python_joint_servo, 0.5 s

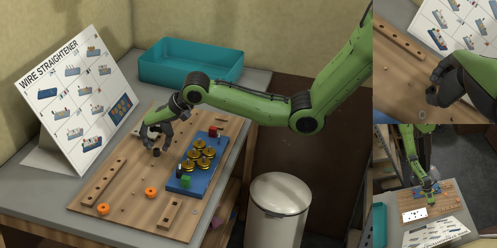R joints 21 8 85 -70 12, 603 -230 50, -1 0 -100, 98 -22 -1, 28, tips 15 26 124, 23 68 125, 7 69 125, -10 40 66. Torso joints 757. Base. Camera 439 791 808, 7 -83 -55, -100 -10 2
arm.servo_j([0.369, 0.134, 1.478, -1.223, 0.211])
arm.gripper.move(0.028)
arm.move_thumb(0.015, 0.026, 0.124)
arm.move_index(0.023, 0.068, 0.125)
arm.move_middle(0.007, 0.069, 0.125)
arm.move_ring(-0.010, 0.040, 0.066)
torso.move(0.757)
base.move(0.000, 0.000, 0.000)

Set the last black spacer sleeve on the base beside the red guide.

arm.servo_j([0.372, 0.144, 1.441, -1.180, 0.222])
arm.move_thumb(0.015, 0.025, 0.124)
arm.move_middle(0.006, 0.069, 0.125)
arm.move_ring(-0.010, 0.040, 0.065)
